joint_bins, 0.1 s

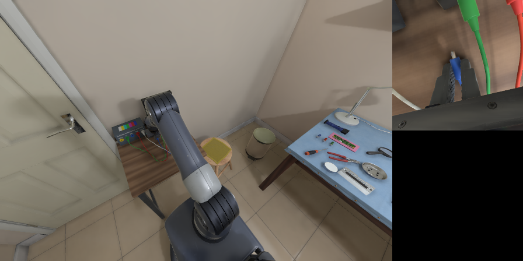R joints -2 63 67 -3 35 8, 670 18 15, 27 -2 -96, -7 -100 0, 12. Torso joints 518. Base. Camera 9 110 743, 57 -37 -73, -54 -84 0

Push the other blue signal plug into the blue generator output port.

127 123 128 128 132 129 1 128 128 128 128
